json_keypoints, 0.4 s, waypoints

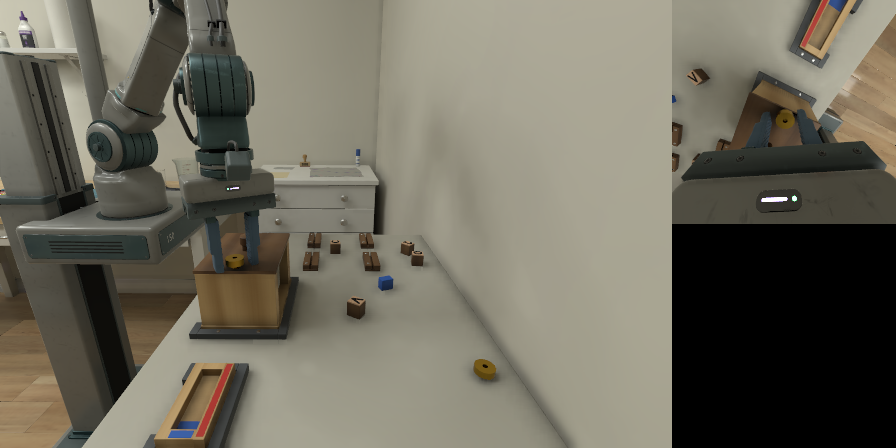R 421 -362 118, 0 1 -100, -85 -53 0, 37. Base. Camera 564 -781 316, -1 95 -32, 100 1 1
{"arm": {"points": [420.8, -362.6, 238.3, 444.9, -346.4, 118.4, 396.2, -376.6, 118.2]}, "base": [0.0, 0.0, 0.000]}

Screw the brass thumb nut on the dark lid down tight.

{"arm": {"points": [420.3, -363.4, 239.6, 433.2, -337.3, 119.7, 406.4, -387.9, 119.5]}}
